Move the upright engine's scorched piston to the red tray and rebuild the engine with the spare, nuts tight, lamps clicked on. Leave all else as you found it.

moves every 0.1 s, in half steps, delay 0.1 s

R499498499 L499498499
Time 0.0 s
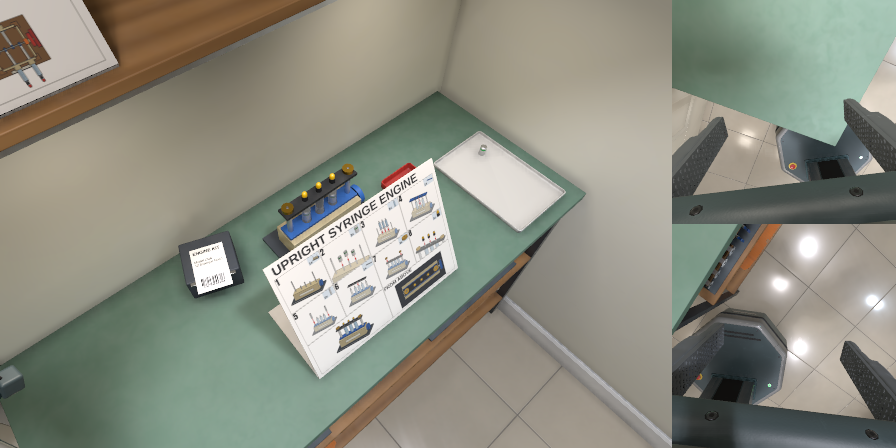C556 R476693224500600500594500467128e538640169 L394686266500600500594500467128e310632255

B501497502
B502489508
B505479517
B508468526
B511458533
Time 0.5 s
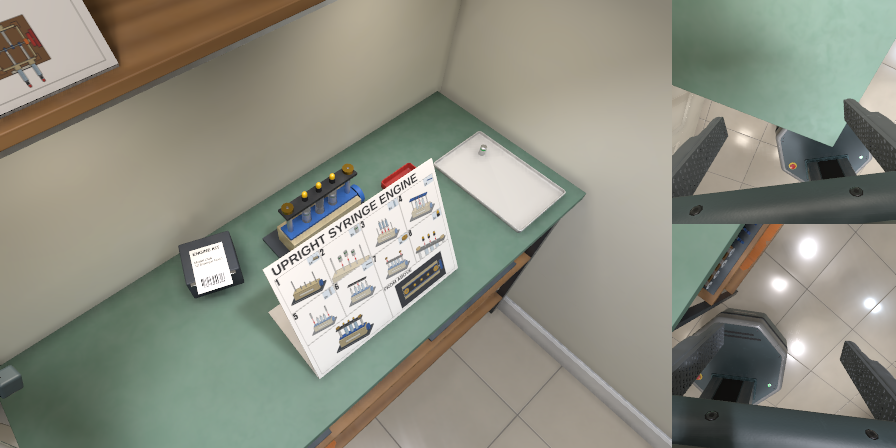C556 R479693228501600500596499471128e544640175 L395686266500600500596500471128e313632251

B513450539
B514445543
B516440547
B517437550
B517436552
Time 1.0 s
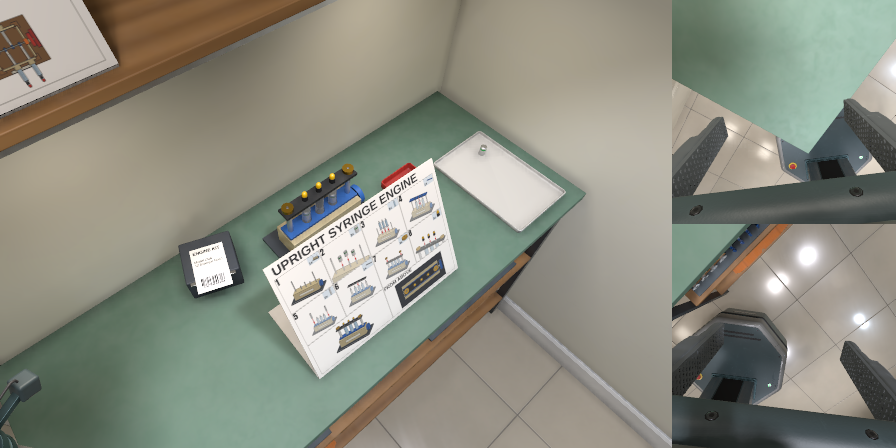C556 R493693240500600500599500488128e566640199 L404686264500600500599500488128e325632235

B517437550
B517440548
B515445545
B513451540
B510458533
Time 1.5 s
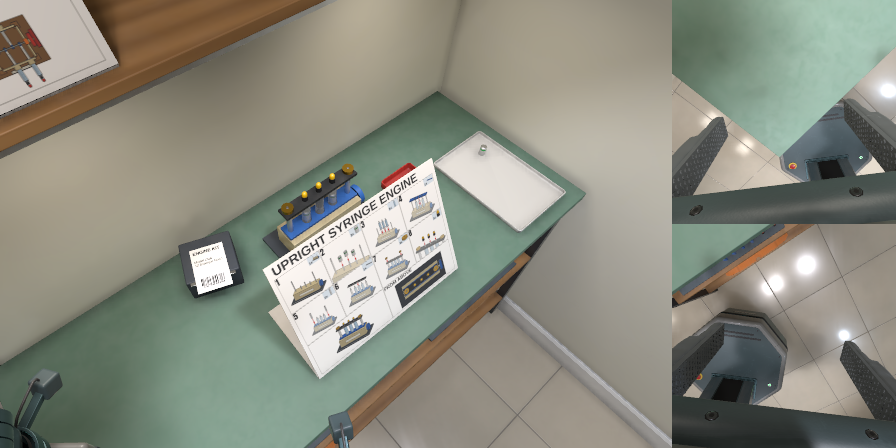C556 R504693255500600500600500504128e581640223 L412686263500600500600500504128e337632223

B508467526
B505477518
B503488510
hold
hold
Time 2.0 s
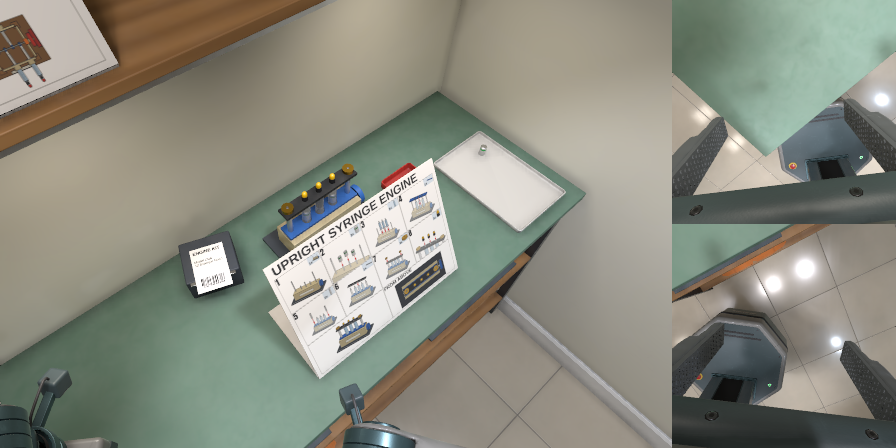C556 R508693262500600500599500511128e588640239 L416686264500600500599500511128e345632217

hold
hold
hold
R501496499 L501496499
R499486499e497490503 L499486499e500490503
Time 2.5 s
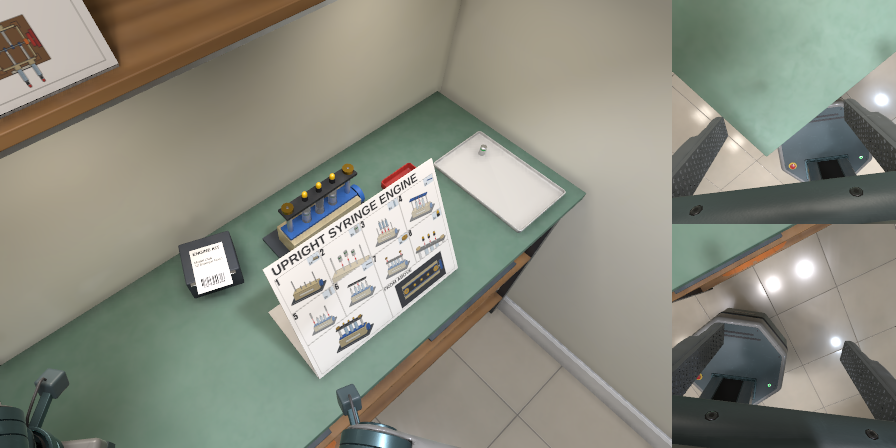C556 R508693262500600500599500511128e588640239 L416686264500600500599500511128e345632217

R497472497e497476503 L497472497e500476503
R499456496e497460503 L499456496e500460503
R500444497e497450503 L500444497e503452503
R500436497e496446501 L500436497e504446501
R500438497e496448501 L500440497e503448503
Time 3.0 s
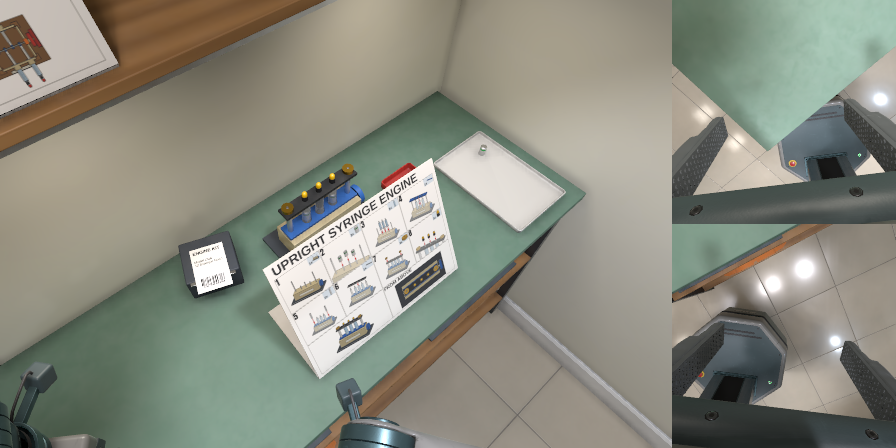C556 R508685262500600500599500511128e588634239 L415678263500600500599500511128e345626217

R500444497e497450503 L500444497e503450503
R499448499e497450503 L500448497e501452504
R500448500e497450503 L500448497e501452504
R500448500e497450503 L500448497e501452504
R500444497e499450501 L500446497e503450503
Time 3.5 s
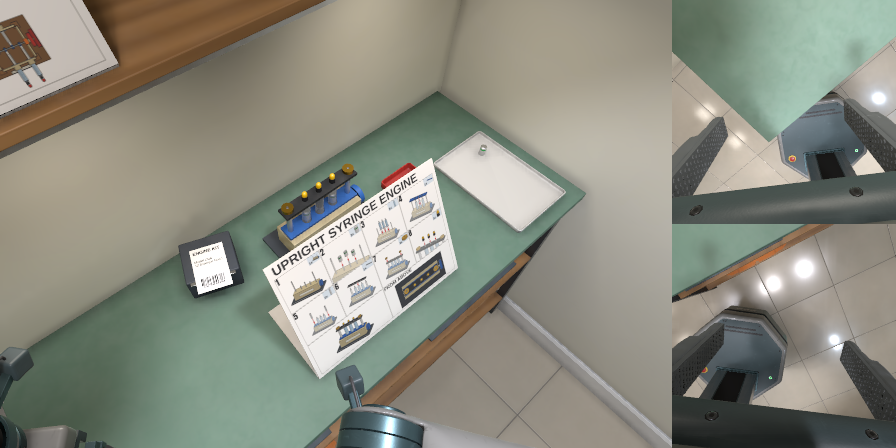C556 R508672262500600500599500511128e588620238 L415665263500600500599500511128e346612217

R500446497e499452501 L500446497e503452503
R500450497e497454503 L500450497e503454503
R500454497e499456504 L500454497e501456504
R500452497e499454504 L499452499e501454504
R500450497e499452504 L499452499e501452504
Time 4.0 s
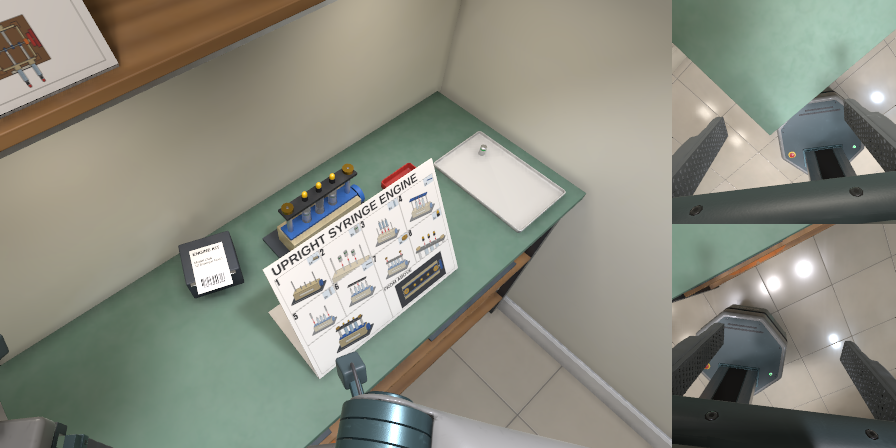C556 R508661262500600500599500511128e588609238 L415654263500600500599500511128e346601217

R500456497e499454504 L500456497e500454506
R500468497e499464504 L500468497e500464506
L500482497
hold
hold
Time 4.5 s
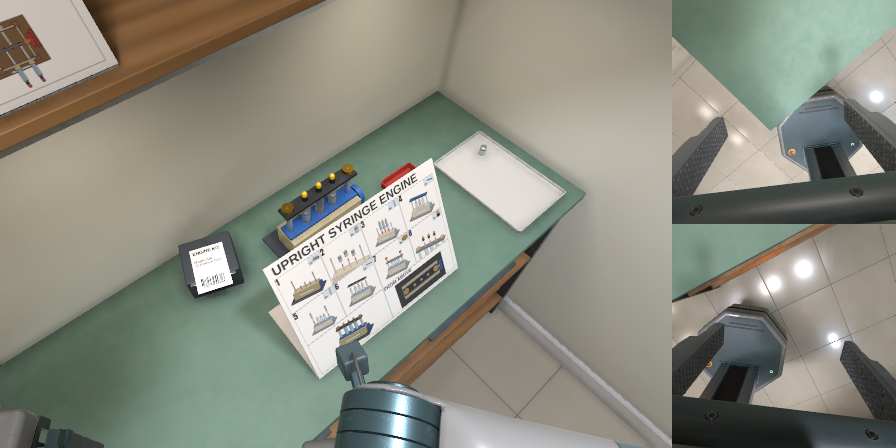C556 R508655262500600500599500511128e588602239 L415649263500600500599500511128e345594217

hold
hold
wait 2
B502497502
B505492504
B508485506
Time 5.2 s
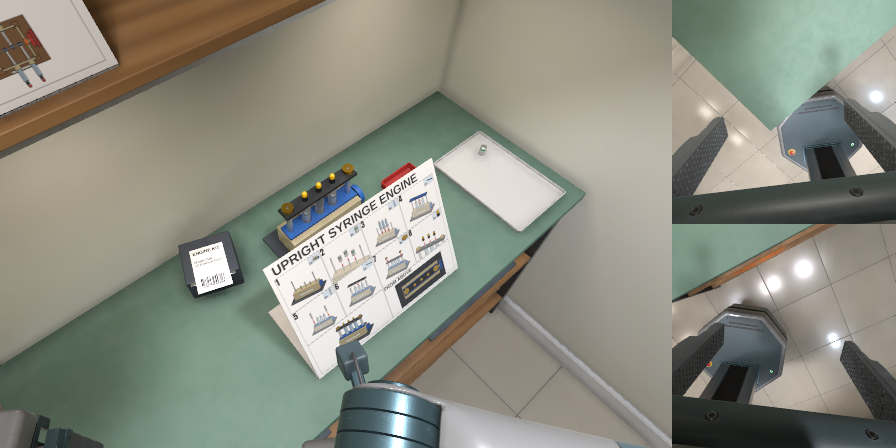C556 R508655262500600500599500512128e588602239 L415648263500600500599500511128e345594217

R504500501 B511479507
B514474510
B517469512
B520464514
B523460516
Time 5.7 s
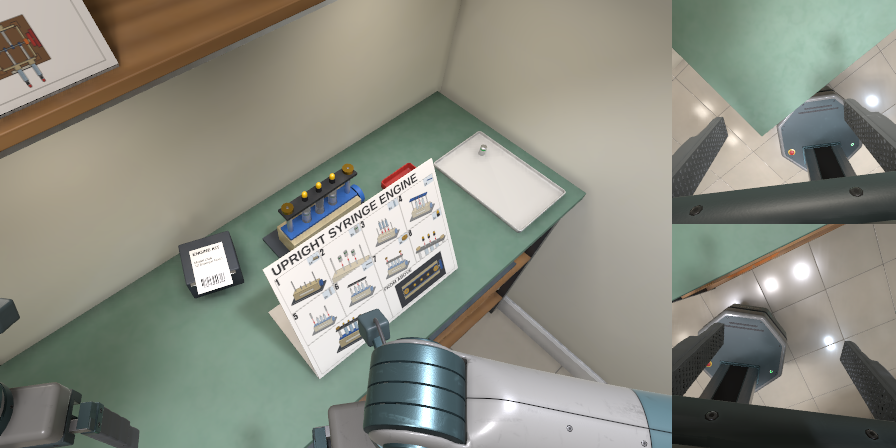C556 R515655271500600500599500515128e596602251 L422648270500600500599500514128e354594221

B525455517
B527451519
B529448521
B531445522
B533442522
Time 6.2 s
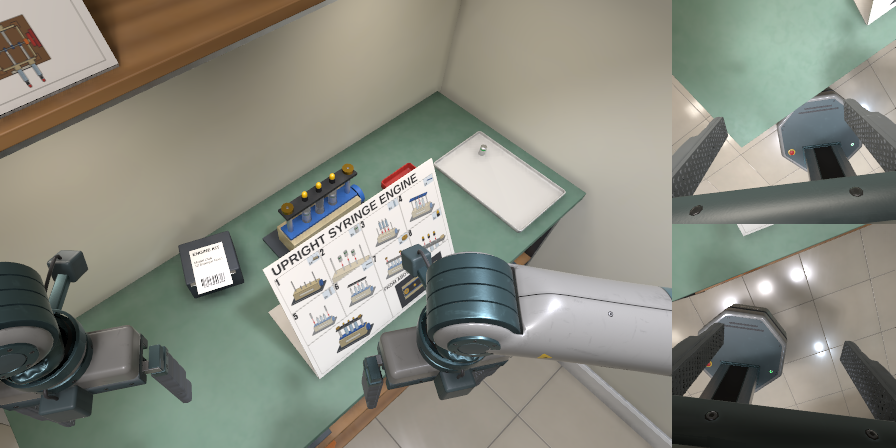C556 R530655293500600500597500522128e614602283 L438648285500600500598500522128e376594232

B534440523
B535439524
B536437525
B536437525
B536437525
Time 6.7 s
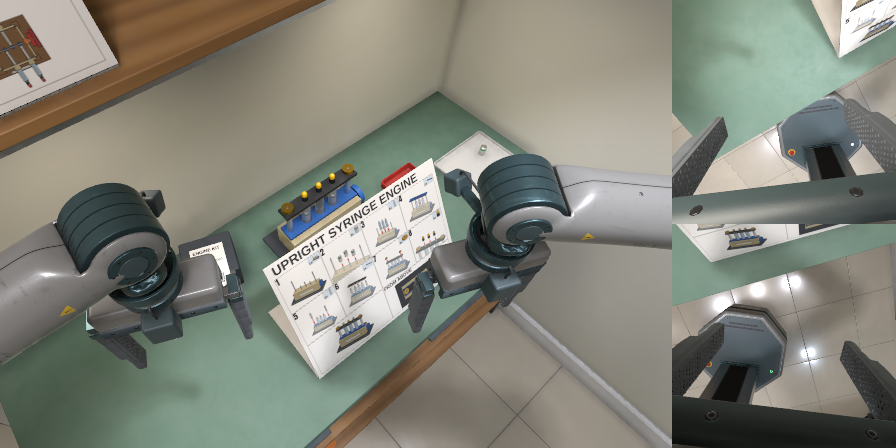C556 R546655322500600500595500531128e631602319 L455648305500600500595500531128e398594247

B536438524
B535438524
B534440523
B532442523
B531445522
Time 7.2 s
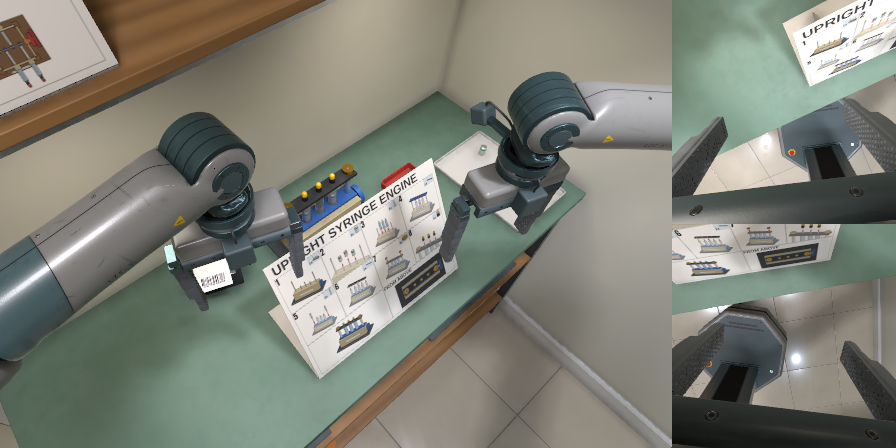C556 R560655351500600500592500540128e644602356 L471648326500600500592500539128e419594263

B529448520
B528452519
B525455518
B523459516
B520464514
